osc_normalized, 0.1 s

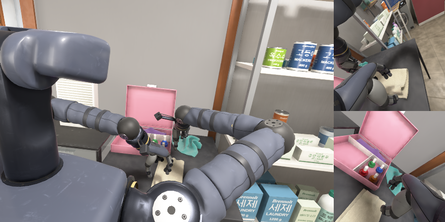R 593 -239 117, 5 0 -100, 100 0 5, 52, tips 15 14 124, 24 80 125, 7 81 125, -10 40 66, -21 39 60. L 394 -181 97, 3 -4 -100, -50 87 -5, 52, tips 15 -13 124, 23 -80 126, 6 -80 125, -10 -40 66, -22 -39 59. Base. Camera -184 -211 545, 94 3 -33, 7 -99 9

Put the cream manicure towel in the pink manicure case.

[0.017, -0.043, 0.014, 0.000, 0.000, 0.000, -0.08, 0.000, 0.000, 0.000, 0.000, 0.000, 0.000, 0.000, 0.000, 0.000, 0.000, 0.000, 0.000, 0.000, 0.000, 0.000, 0.004, -0.022, -0.008, 0.002, 0.001, 0.103, -0.10, 0.000, 0.000, 0.000, 0.000, 0.000, 0.000, 0.000, 0.000, 0.000, 0.000, 0.000, 0.000, 0.000, 0.000, 0.000, 0.000, 0.000, 0.000]
